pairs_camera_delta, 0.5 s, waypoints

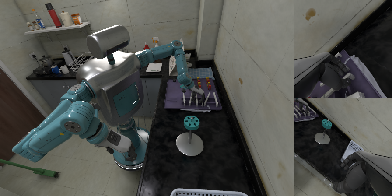R -97 203 498, -11 71 70, 97 22 -8, 52, tips 15 14 124, 21 80 125, 4 80 125. L 379 24 1023, 13 79 60, -97 -1 23, 20, tips 16 -29 124, 23 -64 125, 6 -64 125. Base. Camera 766, -14 -77 -62

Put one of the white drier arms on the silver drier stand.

R: position x=+0 y=+0 z=+0 grip=+1 thumb thumb_x=+0 thumb_y=+0 thumb_z=+0 index index_x=+0 index_y=+0 index_z=+0 middle middle_x=+0 middle_y=+0 middle_z=+0 | L: position x=+0 y=+3 z=+3 grip=-2 thumb thumb_x=+0 thumb_y=-2 thumb_z=+0 index index_x=+0 index_y=+2 index_z=+0 middle middle_x=+0 middle_y=+2 middle_z=+0 | base forward=+0 left=+0 turn_left=+0.0
